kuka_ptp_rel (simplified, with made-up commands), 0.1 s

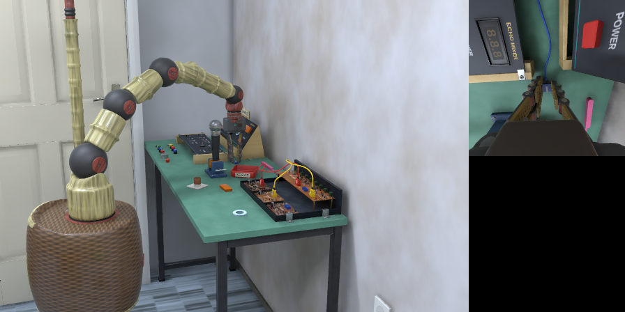R joints -43 39 15 60 -4 67 -57, 584 489 23, 2 -7 -100, 98 19 0, 20. Torso joints 16. Base. Camera 343 -1860 707, 10 96 -27, 99 -10 0

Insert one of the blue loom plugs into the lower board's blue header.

PTP_REL {A1 0.37, A2 -0.53, A3 0.22, A4 0.56, A5 -0.01, A6 -0.28, A7 -0.35}
GRIP(0.0)
